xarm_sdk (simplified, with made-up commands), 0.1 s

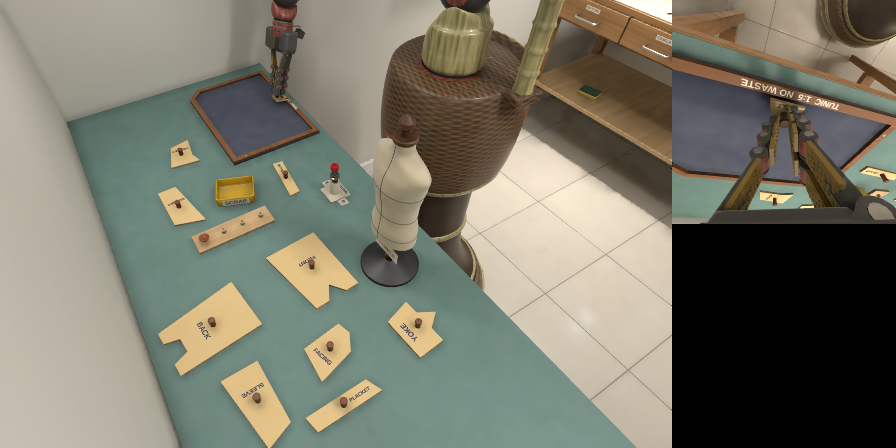R 378 -414 55, 28 18 -94, -43 90 4, 12. Base. Camera 783 824 852, -29 -59 -75, -89 45 -1
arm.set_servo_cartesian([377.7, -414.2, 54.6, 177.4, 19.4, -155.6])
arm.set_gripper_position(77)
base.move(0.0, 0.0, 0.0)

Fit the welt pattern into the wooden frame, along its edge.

arm.set_servo_cartesian([378.2, -413.9, 51.8, 177.7, 19.7, -155.5])
arm.set_gripper_position(42)
